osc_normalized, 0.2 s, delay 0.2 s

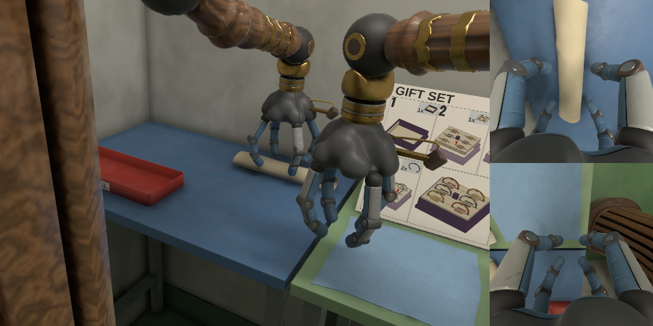R 401 -196 109, 0 0 -100, -72 70 0, 50, tips 0 -35 179, 35 0 179, 0 35 179, -34 0 179. L 712 50 49, 0 0 -100, -70 -71 0, 104, tips 0 61 179, 62 0 179, 0 -62 179, -62 0 179. Base. Camera -175 -326 466, 80 44 -41, 50 -86 6

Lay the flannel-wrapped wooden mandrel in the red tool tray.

[0.002, 0.000, -0.001, 0.000, 0.000, 0.000, 0.49, 0.000, 0.000, 0.000, 0.000, 0.000, 0.000, 0.000, 0.000, 0.000, 0.000, 0.000, 0.000, 0.002, -0.006, -0.017, 0.000, 0.000, 0.000, 0.03, 0.000, 0.002, -0.001, 0.004, 0.000, -0.001, 0.000, -0.009, -0.001, -0.004, 0.000, -0.001, 0.000, 0.000, 0.000]
